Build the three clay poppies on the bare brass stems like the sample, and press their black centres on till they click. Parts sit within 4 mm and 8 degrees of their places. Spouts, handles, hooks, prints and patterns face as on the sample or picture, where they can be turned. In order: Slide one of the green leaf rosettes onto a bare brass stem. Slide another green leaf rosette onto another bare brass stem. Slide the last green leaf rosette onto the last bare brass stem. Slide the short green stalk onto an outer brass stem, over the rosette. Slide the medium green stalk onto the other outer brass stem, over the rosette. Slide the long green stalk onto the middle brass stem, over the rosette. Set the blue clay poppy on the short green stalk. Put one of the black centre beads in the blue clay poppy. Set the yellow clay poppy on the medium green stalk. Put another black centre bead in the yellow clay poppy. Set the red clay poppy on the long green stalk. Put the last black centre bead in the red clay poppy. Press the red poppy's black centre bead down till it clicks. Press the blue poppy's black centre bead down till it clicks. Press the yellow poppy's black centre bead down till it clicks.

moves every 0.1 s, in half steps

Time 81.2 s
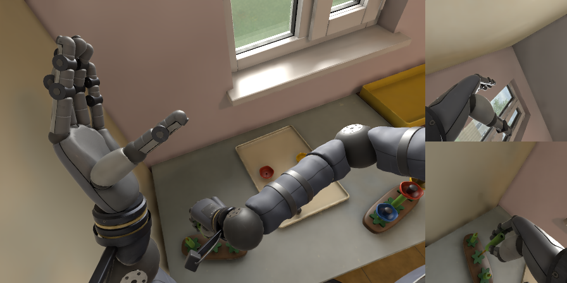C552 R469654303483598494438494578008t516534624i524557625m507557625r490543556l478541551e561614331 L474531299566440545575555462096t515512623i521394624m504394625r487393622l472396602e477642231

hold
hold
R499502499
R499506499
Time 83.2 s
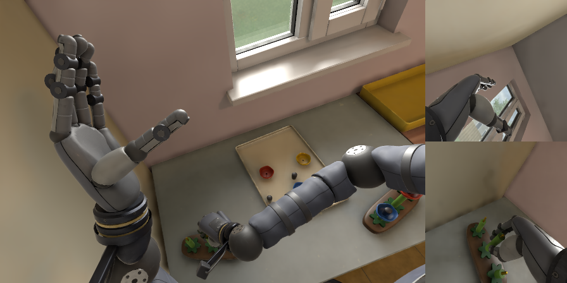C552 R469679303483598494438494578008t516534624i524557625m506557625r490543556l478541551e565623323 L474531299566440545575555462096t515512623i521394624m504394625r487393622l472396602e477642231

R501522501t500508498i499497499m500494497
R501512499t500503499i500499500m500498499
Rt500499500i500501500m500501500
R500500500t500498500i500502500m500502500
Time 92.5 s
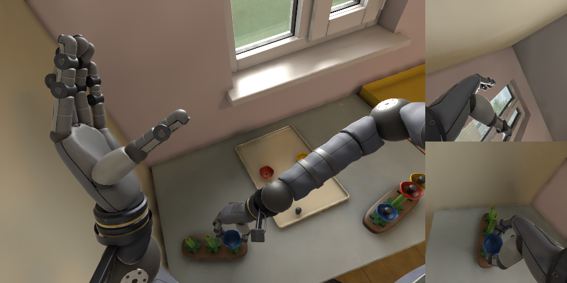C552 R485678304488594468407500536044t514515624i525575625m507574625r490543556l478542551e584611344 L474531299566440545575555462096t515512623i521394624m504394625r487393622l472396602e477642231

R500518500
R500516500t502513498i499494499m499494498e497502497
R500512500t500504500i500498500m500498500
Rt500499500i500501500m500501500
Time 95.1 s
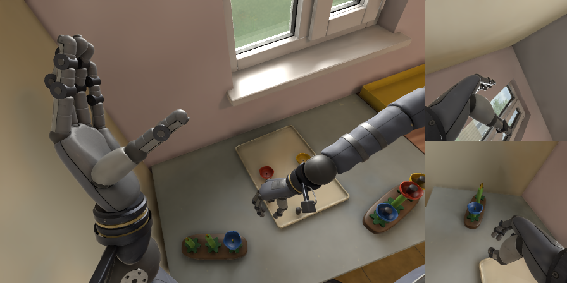C552 R514679321491596474405500531024t516529624i523567625m506567624r490540565l479539559e614600352 L474531299566440545575555462096t515512623i521394624m504394625r487393622l472396602e477642231

R589516534506496498500i500501500
R583516533504494499500e560466498
R573514528503494497500
R554510522503496497500
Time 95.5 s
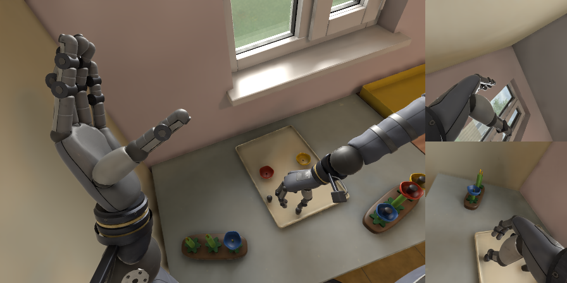C552 R533682328493597477404499528029t515525624i524569625m506569625r490540566l479539559e628594351 L474531299566441545575555462096t515512623i521394624m504394625r487393622l472396602e477642231

R535506512
R515504505
R504502502
hold
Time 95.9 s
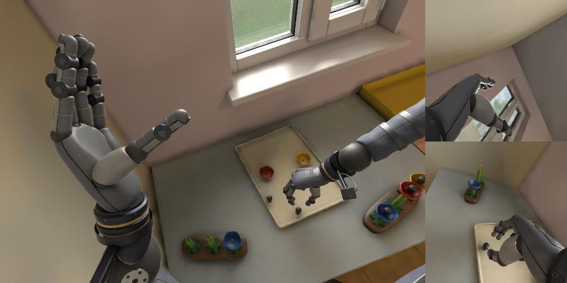C552 R540683330494597478404500527029t515525624i524569625m506569625r490540566l479539559e631592350 L474531299566440545575555462096t515512623i521394624m504394625r487393622l472396602e477642231

hold
R500510497
R499522493
R496536490
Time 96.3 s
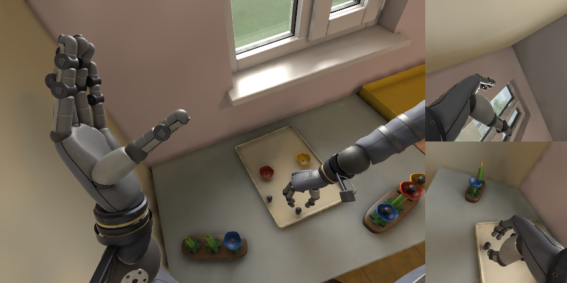C552 R539686329494597478404500526029t515525624i524569625m506569625r490540566l479539559e631594350 L474531299566440545575555462096t515512623i521394624m504394625r487393622l472396602e477642231

R496542490t500504500i500496500m500496500
R499536493t500505500i500495500m500495500
R499524496t500505500i500495500m500495500
R500512500t500504500i500495500m500495500
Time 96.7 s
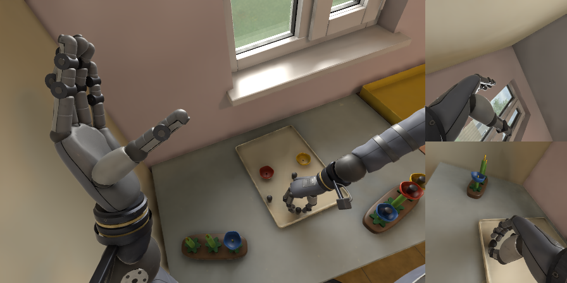C552 R539693328494597478404500526020t515529624i524564625m506564625r490540566l479539559e629600348 L474531299566440545575555462096t515512623i521394624m504394625r487393622l472396602e477642231

R500504500t500504500i500495500m500495500
Rt500504500i500495500m500495500
Rt500502500i500494500m500495500
Ri500499500m500499500
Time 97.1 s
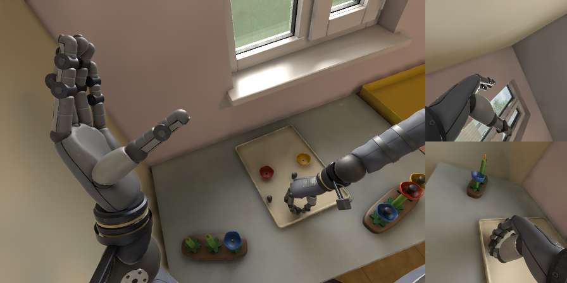C552 R539693328494597478404500526013t515531625i524560626m506559626r490540566l479539559e629600347 L474531299566440545575555462096t515512623i521394624m504394625r487393622l472396602e477642231

Rt501507498i499498499m500498499l500500499
Rt501512496i499496498m500497498r500500497l500500497
Rt501514495i498493497m500495497
Rt501512496m499494497r500500497l501500497
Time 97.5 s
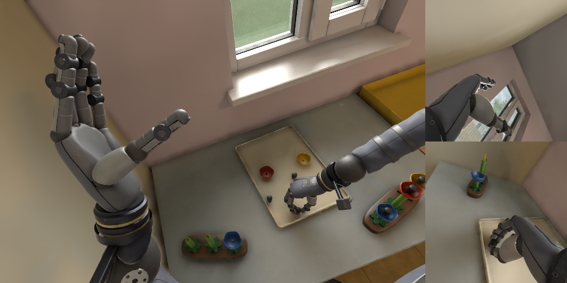C552 R539693328494597478404500526011t515533624i524560625m507559625r490540563l479539557e629600347 L474531299566440545575555462096t515512623i521394624m504394625r487393622l472396602e477642231

Rr500500497l501501498
R500498500t502512497l501501498
R500484500i499492498r500500497l500500498
R496468498
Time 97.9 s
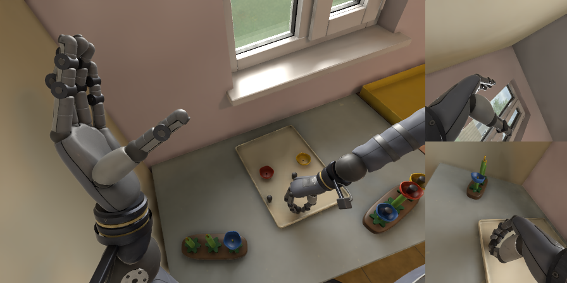C552 R539692328494597478404500526011t515533624i523560625m506559625r491540560l479540554e629600348 L474531299566440545575555462096t515512623i521394624m504394625r487393622l472396602e477642231

R475454490500508500500r500501497l500500498
R450448477500516500500e483508502
R427450466500522500500
R412456464500524500500t501513496r499501499l500501499
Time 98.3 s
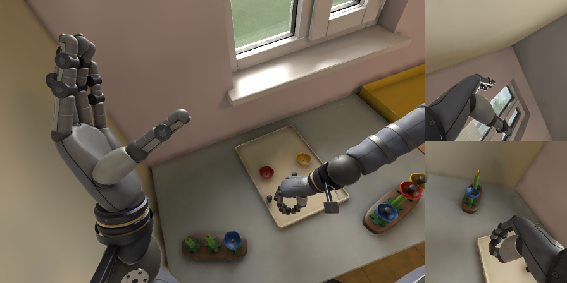C552 R529682324492597479407500536011t515533624i524559626m506558625r491541557l479540552e626601348 L474531299566440545575555462096t515512623i521394624m504394625r487393622l472396602e477641231

R406460460500526500500
R405460459500528500500e411548490
R405460459500528500500r500501499l500501499e400544487
R406462460503528500500e396540480
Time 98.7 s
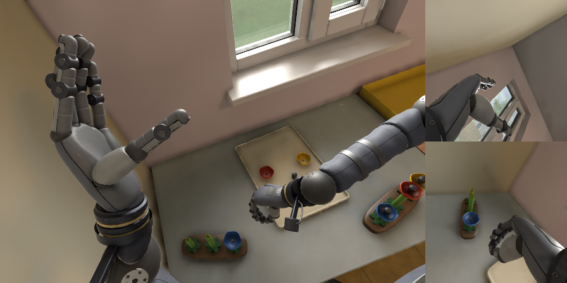C552 R506672314487597481417500556011t514533624i524559626m506559625r490542556l478542551e607611346 L474531299566440545575555462096t515512623i521394624m504394625r487393622l472396602e477642231

R410474462501526499500e397538471
R417484464500522500500e404530467
R438496472500514500500
R460506482
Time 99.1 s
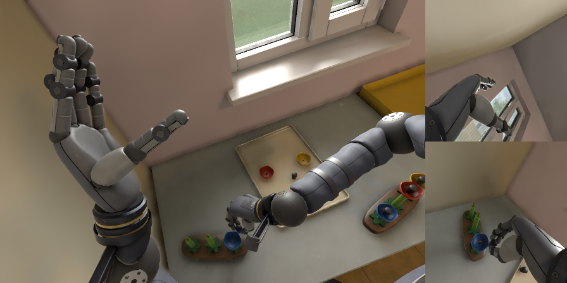C552 R490670308486597483426501567011t514533624i524559626m506559625r490543556l478542551e588618340 L474531299566440545575555462096t515512623i521394624m504394625r487393622l472396602e477642231

R481506493
hold
R501500501
hold
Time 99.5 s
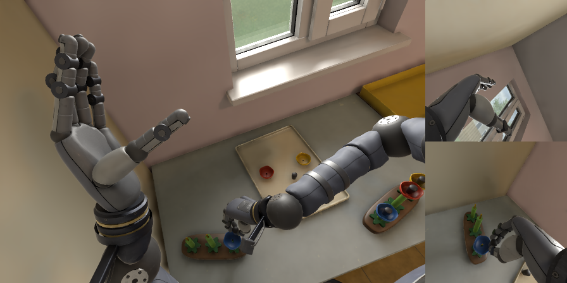C552 R489670307485597483426500567011t514533624i524559626m506559625r490543556l478542551e585619338 L474531299566440545575555462096t515512623i521394624m504394625r487393622l472396602e477642231

hold
R495502491501500501500
R490504485504500502500
R486506481505500503500
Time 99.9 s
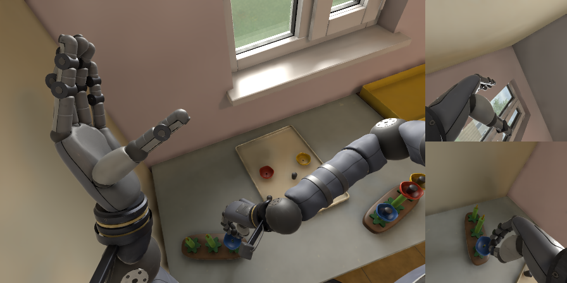C552 R487671306484598485426498567011t514533624i524559626m506559625r490543556l478542551e584620337 L474531299566440545575555462096t515512623i521394624m504394625r487393622l472396602e477642231

R486508481505500503500
R491514487
R498516494
hold
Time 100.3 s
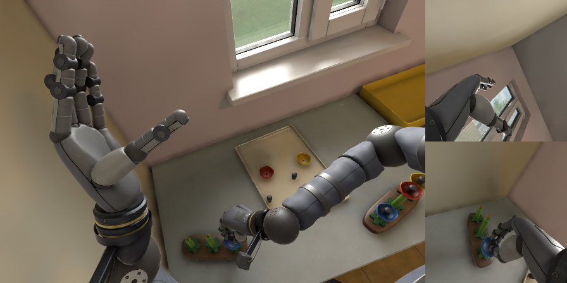C552 R486674303483598487426496567011t514533624i524559626m506559625r490543556l478542551e582622334 L474531299566440545575555462096t515512623i521394624m504394625r487393622l472396602e477642231

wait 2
R500500500
hold
R500504500
R500506500
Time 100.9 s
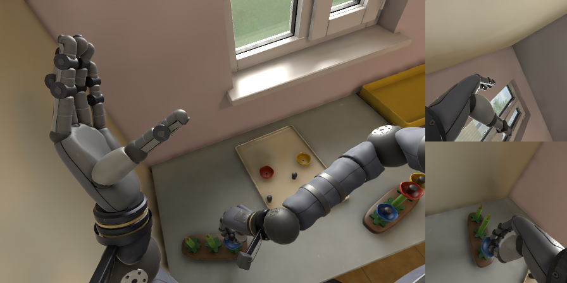C552 R486674303483598487426496567011t514533624i524559626m506559625r490543556l478542551e582622334 L474531299566440545575555462096t515512623i521394624m504394625r487393622l472396602e477642231

R500508500
R500508500
R500506500
hold
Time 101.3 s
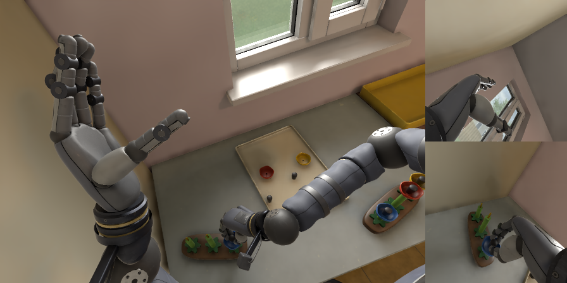C552 R486676303483598487426496567011t514533624i524559626m506558625r490543556l478542551e582623334 L474531299566440545575555462096t515512623i521394624m504394625r487393622l472396602e477642231

hold
hold
R500504500e497496503
R500508500
R500512500
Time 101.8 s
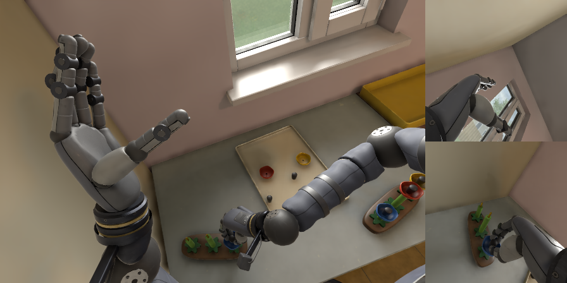C552 R486676303483598487426496567011t514533624i524559626m506558625r490543556l478542551e582622334 L474531299566440545575555462096t515512623i521394624m504394625r487393622l472396602e477642231

R500516500
R500516500
R501518501
hold
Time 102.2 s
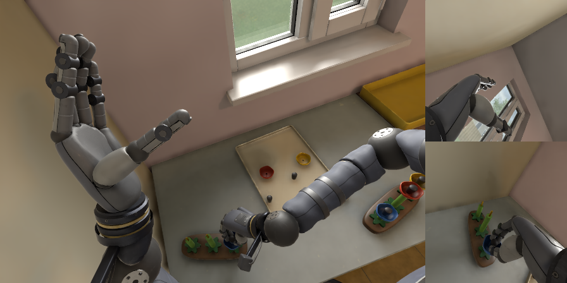C552 R485678303483598487426496567010t515533624i524559626m506558625r490543556l478542551e582623333 L474531298566441545575555462096t515512623i521394624m504394625r487393622l472396602e477641231

hold
R500508500m500496499
R501500501t501509497i499494498m500497499
Rt500503499i500498499m500499499
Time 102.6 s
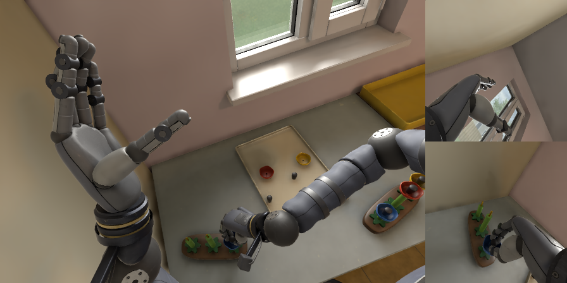C552 R485678303483598487426496567011t515533624i524559626m506559625r490543556l478542551e582623333 L474531299566440545575555462096t515512623i521394624m504394625r487393622l472396602e477642231

R500502500t500499500i500501500m500500499
Rt500498500i500502500m500502500
Rt500498500i500503500m500502500
hold
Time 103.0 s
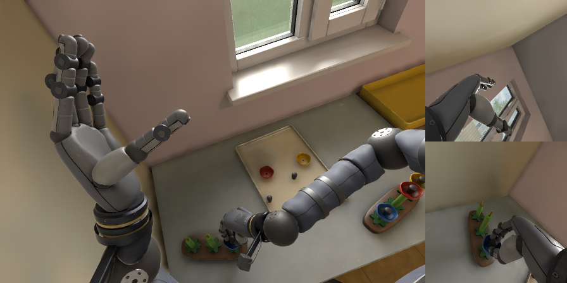C552 R486678303483598487426496567015t514531624i524561625m506560625r490543556l478542551e582623333 L474531299566440545575555462096t515512623i521394624m504394625r487393622l472396602e477642231

Rt501500500m500501500
Rt500501500i500502500m500501500r500500501l500500501
Rm500501500l500499501
Rm500501500r500498503l500500502
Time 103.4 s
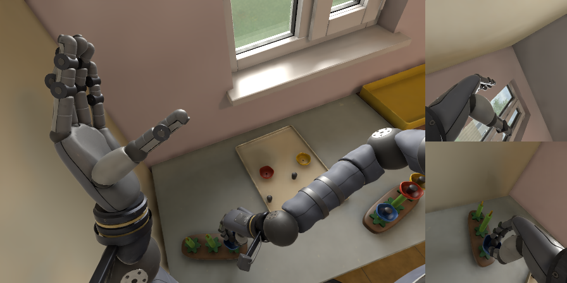C552 R485678303483598487426496567017t515531624i524564625m506562625r490542557l478542552e582623333 L474531299566440545575555462096t515512623i521394624m504394625r487393622l472396602e477642231

Rr500498503l500500501
R500498500t500499500m500501500r500498503l500500501
R501486501r500500502l501497503
R507474507t500495500i500504500m500505501r500500502
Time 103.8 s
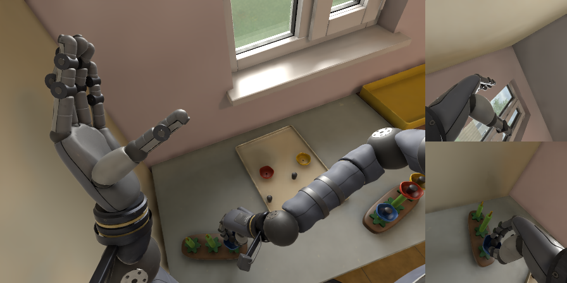C552 R485677303483598487426496567018t514530624i524564625m506562625r490540560l478541553e582623333 L474531299566440545575555462096t515512623i521394624m504394625r487393622l472396602e477642231

R529482530499510501500t501487500i500512500m500514501r500500502l500500503e529490520
R552496553497518503500t501480500i500520500m500521500r500500502l500500503e558492523
R568506568498522504500t500483500m500517500r500500502l501500504e577496520
R575510573498524504500t500490500r500500502e584494516
